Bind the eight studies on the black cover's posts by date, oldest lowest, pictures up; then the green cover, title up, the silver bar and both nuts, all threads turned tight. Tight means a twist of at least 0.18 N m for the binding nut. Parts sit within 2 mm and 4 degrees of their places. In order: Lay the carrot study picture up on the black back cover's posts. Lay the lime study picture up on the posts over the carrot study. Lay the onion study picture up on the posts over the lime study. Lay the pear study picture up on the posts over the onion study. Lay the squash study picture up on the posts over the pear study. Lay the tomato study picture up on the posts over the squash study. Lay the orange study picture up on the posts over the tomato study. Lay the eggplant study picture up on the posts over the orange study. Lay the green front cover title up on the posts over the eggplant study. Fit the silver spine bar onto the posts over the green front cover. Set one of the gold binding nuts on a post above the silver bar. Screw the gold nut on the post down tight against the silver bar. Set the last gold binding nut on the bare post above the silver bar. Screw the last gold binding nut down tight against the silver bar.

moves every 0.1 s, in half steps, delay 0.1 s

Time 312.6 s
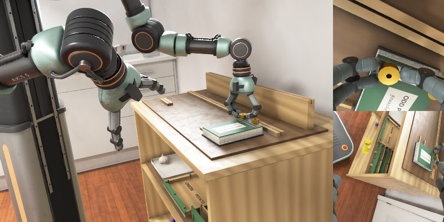C516 R481546402515570570558436551126t500425646i512574647m488574647e396514386 L558586500500600499579500438022t500521630i512483631m488483631e483511520

L497498501500464500500i500505500m500505500
L497498501500488500500i500505500m500505500
Lt500498499i500502499m500502499
L498498499t500492496i500504497m500505497
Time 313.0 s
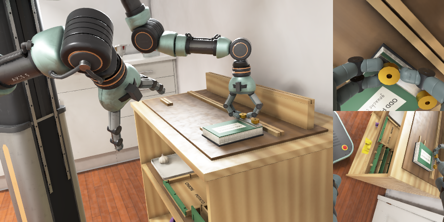C516 R480546402515570570558436551126t500425646i512574647m488574647e396514386 L558586500500600499585500447018t500521629i512486631m488486631e483511521

L498498499500502500500t500488494i500507495m500508495
L499498497502516501500t500487493i500509495m500509495
L498496499503536499500t500486494i500510496m500511495
L498496499501568498500i500510496
L498496499500594500500t500488494m500511495
